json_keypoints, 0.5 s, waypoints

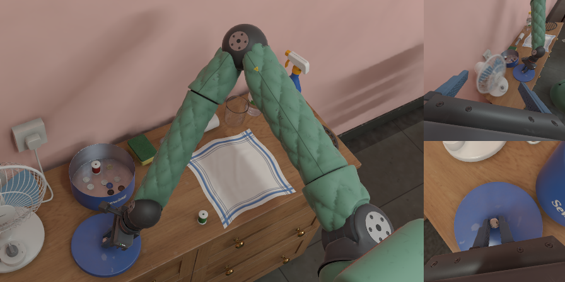R 691 -242 34, 48 11 -87, 21 -98 0, 20. L 890 31 528, 3 -82 -57, -86 27 -43, 110. Camera 404 420 1476, 5 -61 -79, -96 -23 12
{"right": {"points": [633.2, -254.9, 138.0, 687.0, -222.3, 33.8, 695.5, -261.6, 33.7]}, "left": {"points": [886.2, 129.9, 596.1, 833.7, 49.2, 499.4, 945.3, 13.6, 555.9]}}

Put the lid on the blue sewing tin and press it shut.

{"right": {"points": [632.9, -253.8, 197.9, 689.9, -231.9, 94.1, 694.0, -251.5, 94.1]}, "left": {"points": [886.0, 130.3, 596.0, 833.6, 49.5, 499.3, 945.1, 14.0, 556.0]}}
